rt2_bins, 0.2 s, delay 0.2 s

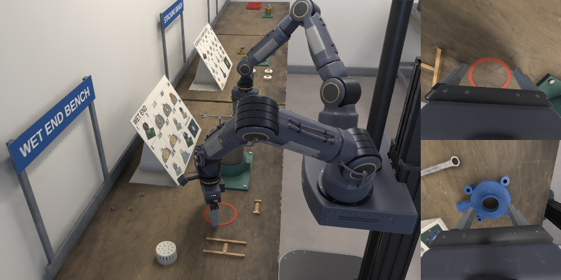R 423 -407 80, 0 0 -100, -99 10 0, 76. L 470 176 23, 0 0 -100, 38 -93 0, 110. Base. Camera 269 1134 888, 17 -84 -52, -98 -18 -3

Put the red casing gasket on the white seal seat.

0 128 128 128 128 128 128 79 128 128 124 128 128 128 0 128 128 128
